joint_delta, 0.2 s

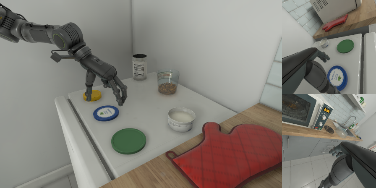R joints 28 47 96 43 -84 12, 687 -495 243, 0 0 -100, 100 0 0, 114, tips 18 -13 147, 25 124 148, 5 125 149, -15 125 145, -33 123 122. L joints -20 52 122 35 -56 23, 405 499 69, 1 0 -100, -100 0 -1, 111, tips 18 9 148, 28 -120 149, 8 -120 149, -12 -48 79, -26 -46 71. Torso joints 883. Camera 661 -26 391, -19 86 -47, 98 22 -1

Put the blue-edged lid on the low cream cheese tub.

L498488490497507487499t500500500r500500500l500500499
